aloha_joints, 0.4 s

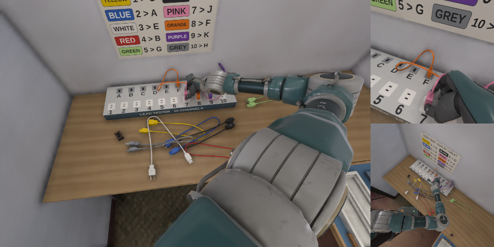R joints -16 73 -11 96 39 -26 79, 486 -448 81, 28 33 -90, 79 -61 2, 9, tips 15 33 124, 15 70 125, 6 44 74, -10 40 67, -21 39 59. Torso joints 785. Base. Head -45 57. Camera 99 -54 693, 38 -38 -84, -71 -71 0
[-0.274, 1.283, -0.186, 1.684, 0.676, -0.448, 1.378, 0.09, 0.015, 0.033, 0.124, 0.015, 0.070, 0.125, 0.006, 0.044, 0.074, -0.010, 0.040, 0.067, -0.021, 0.039, 0.059, 0.785, 0.000, 0.000, 0.000, -0.783, 1.001]

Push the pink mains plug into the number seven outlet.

[-0.264, 1.237, -0.211, 1.655, 0.661, -0.428, 1.357, 0.00, 0.016, 0.040, 0.122, 0.016, 0.062, 0.124, 0.006, 0.044, 0.072, -0.010, 0.040, 0.064, -0.021, 0.039, 0.058, 0.784, 0.000, 0.000, 0.000, -0.782, 1.001]
